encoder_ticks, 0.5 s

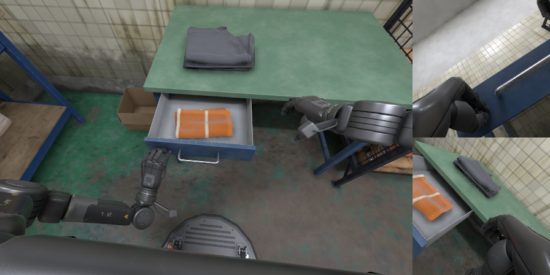R joints 111 66 -123 132 38 -47 71, 434 -212 884, 13 4 -99, 94 30 14, 73, tips 15 2 125, 21 90 126, 4 91 125, -12 91 122, -27 92 108. L joints 31 46 -104 96 -90 -92 134, 377 183 729, 93 -15 -32, -32 5 -95, 0, tips 14 -38 124, 22 -47 124, 5 -47 123, -12 -48 120, -28 -53 110. Torso joints 250. Base. Head 6 54. Camera 97 7 1324, 52 6 -85, 10 -99 -1
3310,2803,643,3546,2482,1508,2855,73,15,2,125,21,90,126,4,91,125,-12,91,122,-27,92,108,2405,2569,866,3136,1020,1006,3571,0,14,-38,124,22,-47,124,5,-47,123,-12,-48,120,-28,-53,110,250,0,0,2048,2113,2666

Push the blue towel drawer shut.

3310,2802,643,3545,2483,1509,2855,73,15,2,125,21,91,125,4,91,125,-12,92,122,-27,93,108,2442,2548,892,3085,1052,1058,3605,0,15,-42,123,22,-50,125,4,-49,124,-13,-52,122,-27,-53,110,250,0,0,2048,2114,2666
